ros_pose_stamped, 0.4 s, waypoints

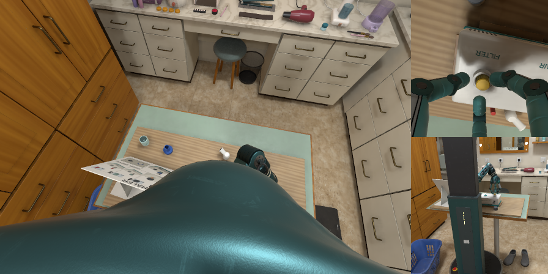R 281 -159 145, 0 0 -100, 38 93 0, 31, tips 0 -24 152, 21 12 152, -21 12 152. Base. Head 9 63. Camera 92 10 894, 45 7 -89, 15 -99 0
pose: {position: {x: 0.2812, y: -0.1595, z: 0.1446}, orientation: {x: 0.193, y: 0.981, z: 0.002, w: 0.001}}
gripper: {position: 0.0312}
thumb: {thumb_x: 0.0000, thumb_y: -0.0238, thumb_z: 0.1520}
index: {index_x: 0.0209, index_y: 0.0120, index_z: 0.1521}
middle: {middle_x: -0.0207, middle_y: 0.0119, middle_z: 0.1519}
base: {forward: 0.0000, left: 0.0000, turn_left: 0.000}
head: {pan: 0.150, tilt: 1.098}

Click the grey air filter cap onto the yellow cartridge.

pose: {position: {x: 0.2206, y: -0.2011, z: 0.1335}, orientation: {x: 0.385, y: 0.923, z: 0.001, w: -0.001}}
gripper: {position: 0.0675}
thumb: {thumb_x: 0.0000, thumb_y: -0.0418, thumb_z: 0.1520}
index: {index_x: 0.0369, index_y: 0.0210, index_z: 0.1521}
middle: {middle_x: -0.0367, middle_y: 0.0209, middle_z: 0.1519}
base: {forward: -0.0001, left: 0.0000, turn_left: 0.000}
